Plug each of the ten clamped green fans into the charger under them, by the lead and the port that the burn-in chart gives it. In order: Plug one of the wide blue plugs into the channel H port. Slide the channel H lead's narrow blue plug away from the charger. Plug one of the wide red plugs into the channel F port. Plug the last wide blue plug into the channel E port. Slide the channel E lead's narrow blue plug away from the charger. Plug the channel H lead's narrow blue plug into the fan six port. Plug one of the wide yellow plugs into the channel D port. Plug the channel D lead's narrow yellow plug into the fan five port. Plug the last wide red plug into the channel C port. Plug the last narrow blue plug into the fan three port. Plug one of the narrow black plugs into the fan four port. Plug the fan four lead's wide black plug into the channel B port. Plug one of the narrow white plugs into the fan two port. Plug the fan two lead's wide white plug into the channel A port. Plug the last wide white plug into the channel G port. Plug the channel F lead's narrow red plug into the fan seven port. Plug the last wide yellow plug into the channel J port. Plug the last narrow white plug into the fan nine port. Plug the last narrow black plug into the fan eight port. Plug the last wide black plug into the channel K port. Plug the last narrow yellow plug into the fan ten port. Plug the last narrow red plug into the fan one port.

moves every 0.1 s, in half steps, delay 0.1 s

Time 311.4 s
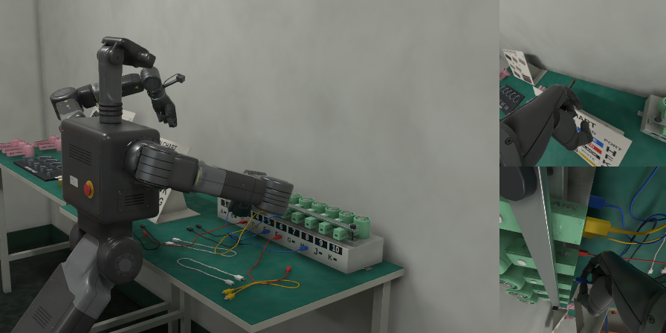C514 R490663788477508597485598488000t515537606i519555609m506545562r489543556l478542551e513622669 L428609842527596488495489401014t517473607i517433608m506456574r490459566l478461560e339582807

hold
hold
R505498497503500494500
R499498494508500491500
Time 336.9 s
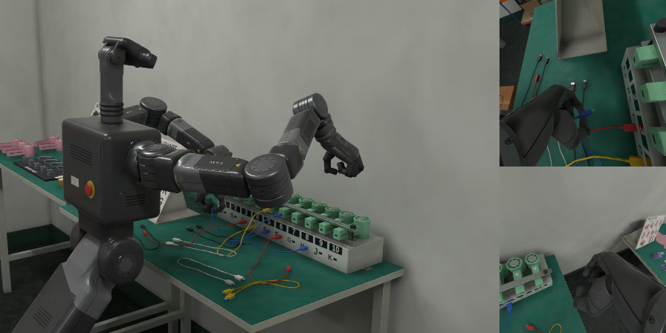C514 R559610674495596529598511481011t517529606i518566607m506543574r490541566l478539560e506592598 L471671777545589496580458458000t518464607i519446608m506455562r490457556l478459551e412590803

L524482505469506451500
L524484505469506451500
L523484507471504451500e417526527
L523484507471504451500e420530521
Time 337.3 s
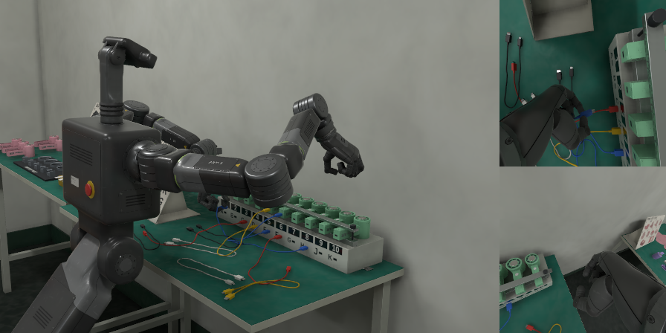C514 R559610673495596529598511481011t517529606i518566607m506543574r490541566l478539560e506592598 L477668777570568478560427467000t518464607i519446608m507455562r490457556l478459551e395593811

L523484507471506449500e426530516
L523488507471506451500
L529490510471506451500
L532494512471504451500
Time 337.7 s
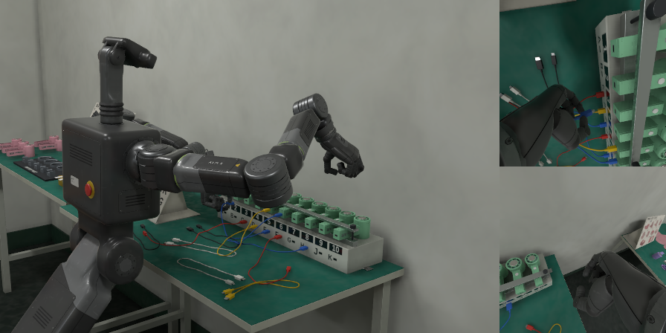C514 R559610673495596529598511481011t517529606i518566607m506543574r490541566l478539560e506592597 L483664778586537465532407482000t518464607i519446608m507455562r490457556l478459551e382599814

L531502516479502461500
L527508520486500477500
L521510516494500489500
L512510511
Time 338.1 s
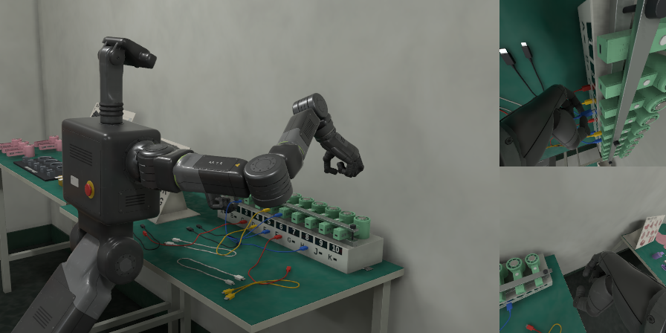C514 R559610673495596529598511481011t517529606i518566607m506543574r490541566l478539560e506592598 L489663781591512461510401494000t518464607i519446608m507455562r490457556l478459551e376607814

L506504503
hold
hold
hold
hold
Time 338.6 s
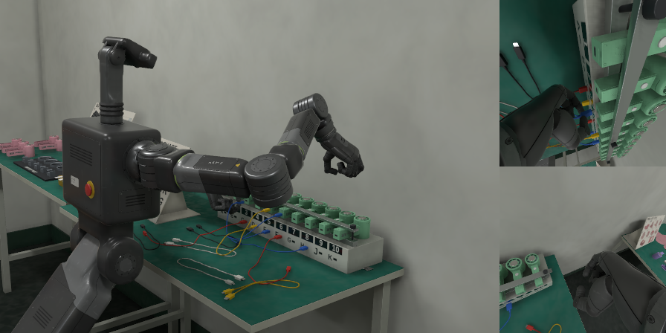C514 R559610673495596529598511481011t517529606i518566607m506543574r490541566l478539560e506592598 L491664782591511461509401494000t518464607i519446608m507455562r490457556l478459551e377608813

L500498500503502496500
L500498500507504495500
L502498500509502494500
L502496500509502494500
L502498502
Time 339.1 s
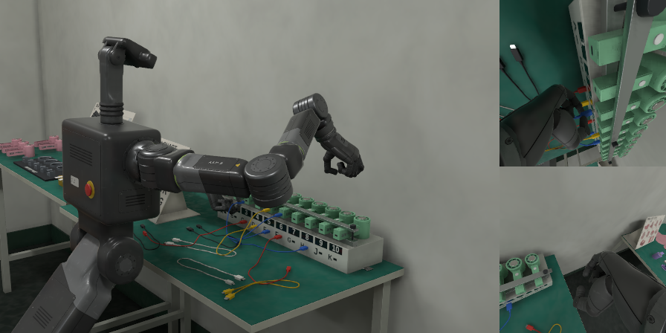C514 R559610673495596529598511481011t517529606i518566607m506543574r490541566l478539560e506592598 L491664782591510460507401490000t518464607i519446608m507455562r490457556l478459551e378608813

L501498504
L503500507500500498500
L503498505
L503498505500500500500
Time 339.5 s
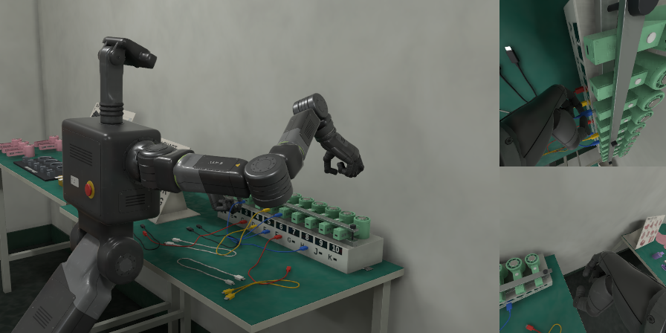C514 R559610673495596529598511481011t517529606i518566607m506543574r490541566l478539560e506592598 L492664782591509459505401488000t518464607i519446608m507455562r490457556l478459551e378608813

L505496505500500502500
L507498507497500504500
L507498507497500504500
L507496507497500506500
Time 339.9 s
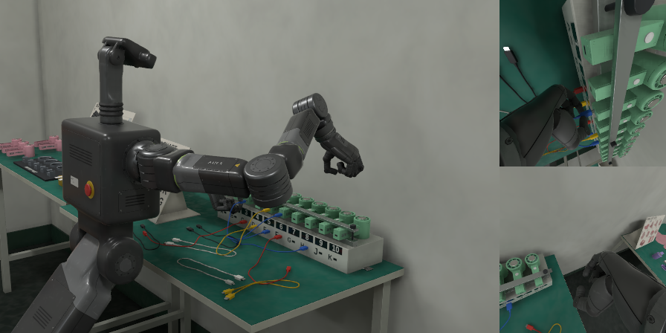C514 R559610673495596529598511481011t517529606i518566607m506543574r490541566l478539560e506592598 L493664782591510459506401488000t517464607i519446608m507455562r490457556l478459551e379608813

L507494507497500504500e510490500
hold
L505494507498498500500
L505494507
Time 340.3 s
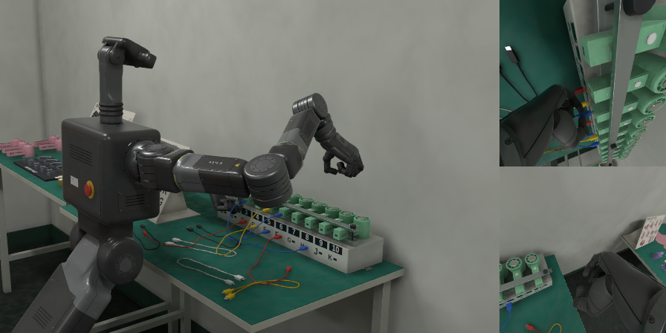C514 R559610673495596529598511481011t517529606i518566607m506543574r490541566l478539560e506592597 L493664783590512459509401490000t516463606i519445609m507455562r490457556l478459551e380607813

hold
hold
L505494507500500500500t505480487i505521484
Lt505479486i505522483
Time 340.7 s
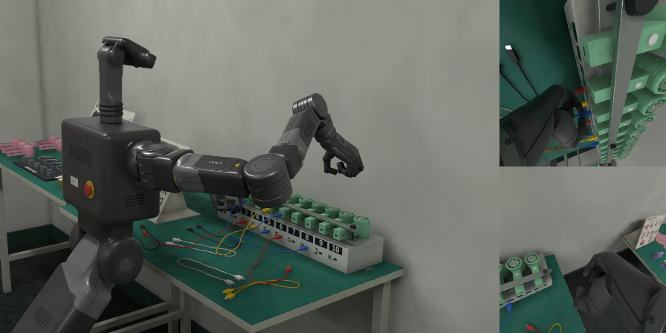C514 R559610673495596529598511481011t517529606i518566607m506543574r490541566l478539560e506592597 L493664783591512459509401491000t515463606i519445609m507455562r490457556l478459551e380607813

hold
L504494509500500500500
L506494509498500502500
L508494512497500504500
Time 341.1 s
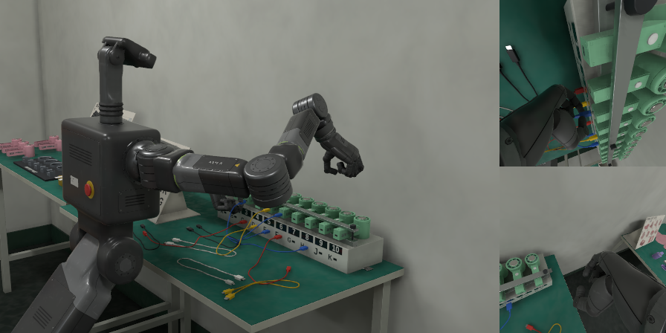C514 R559610673495596529598511481011t517529606i518566607m506543574r490541566l478539560e506592597 L493664783590512459510401491000t515463606i519446609m506455562r490457556l478459551e380607813

L509494514497500504500
L511494516495500505500
L513494519495498505500
L515494519495498505500
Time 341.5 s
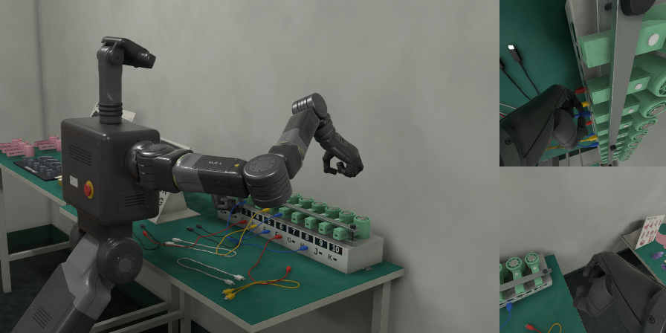C514 R558609673496595529598510481011t517529606i518566607m506543574r490541566l478539560e506592597 L493664783590515458513401494000t514463605i519445609m506455562r490457556l478459551e381607813

L515492519494498509500t507479486
L513492517492500509500
L513494517500500498500
L511498516511498484500
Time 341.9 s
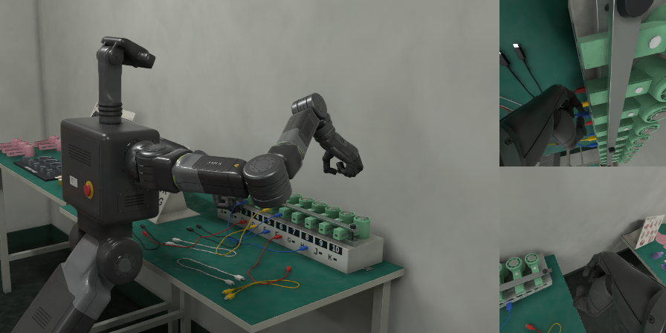C514 R558609673496595529598510481011t517529606i518566607m506543574r490541566l478539560e506592597 L494664783589518458519402498000t512462605i519445609m506455562r490457556l478459551e383607813

L511498514513498484500
hold
hold
L511492514500500498500
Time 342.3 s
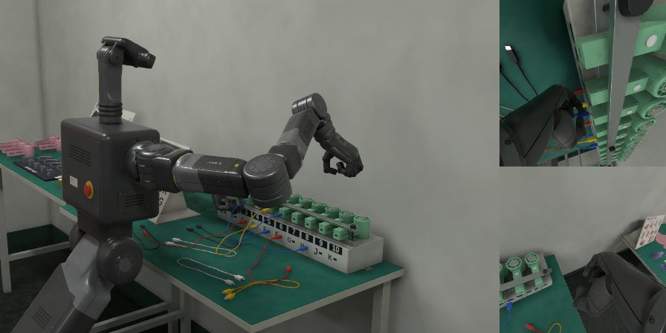C514 R558609673496595529598510481011t517529606i518566607m506543574r490541566l478539560e506592597 L494665783590514459512401493000t511462605i519445609m506455562r490457556l478459551e382608813

hold
hold
L509492514
L504492511503498494500t509481488i505521484
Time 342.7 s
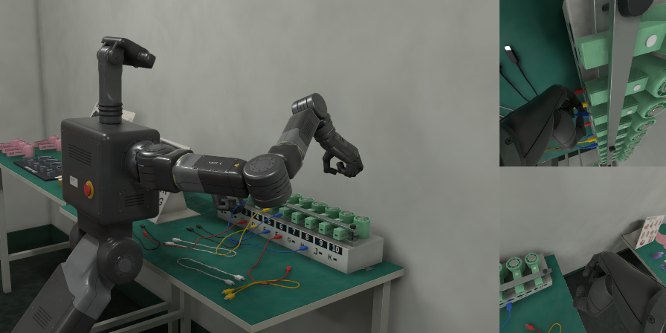C514 R558609673496595529598510481011t517529606i518566607m506543574r490541566l478539560e506592597 L494665783590514459512401493000t511462605i519445609m506455562r490457556l478459551e382608813

L494492501509498487500t509482489i505521485
L487492493511500486500i504520485
L485492493t508483490i505520486
L487496491
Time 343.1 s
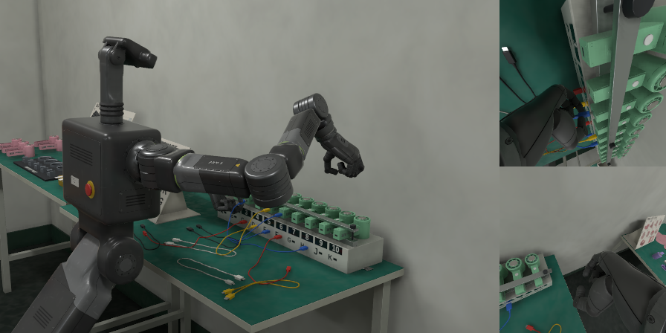C514 R559610673495596529598511481011t517529606i518566607m506543574r490541566l478539560e506592598 L493664783591509460505401488000t514463606i519446609m506455562r490457556l478459551e379608813

L489498492i504518487
L491498492
hold
hold
